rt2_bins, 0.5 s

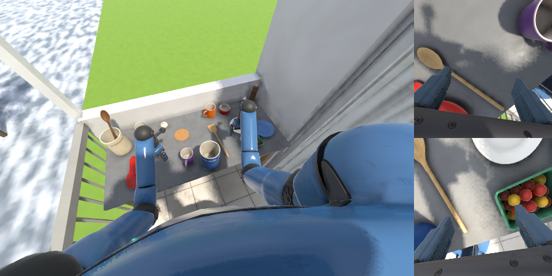R 523 -357 141, 5 -1 -100, -14 -99 0, 94. L 520 136 141, 9 -2 -100, -83 -55 -7, 94. Base. Camera 98 -21 850, 52 -16 -84, -29 -96 0

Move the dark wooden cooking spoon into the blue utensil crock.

0 128 128 128 128 128 128 0 128 128 128 128 128 128 0 131 127 119
